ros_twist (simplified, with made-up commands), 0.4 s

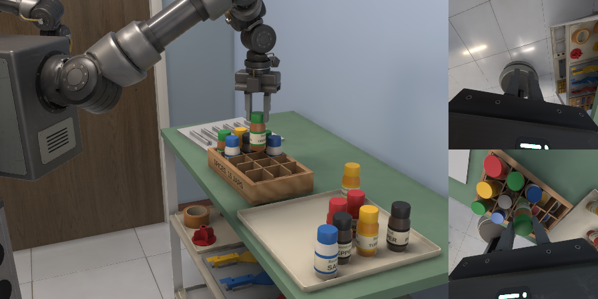R 452 -504 962, -1 0 -100, -2 -100 0, 36. L 526 168 931, 0 0 -100, 19 -98 0, 16. Base. Camera -790 -868 1375, 87 32 -36, 34 -94 -2

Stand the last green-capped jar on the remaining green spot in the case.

right_twist: {linear: {x: 0.001, y: 0.000, z: -0.119}, angular: {x: 0.00, y: 0.00, z: 0.00}}
right_gripper: {position: 0.031}
left_twist: {linear: {x: 0.000, y: 0.000, z: 0.000}, angular: {x: 0.00, y: 0.00, z: 0.00}}
left_gripper: {position: 0.016}
cmd_vel: {linear: {x: 0.000, y: 0.000}, angular: {z: 0.000}}
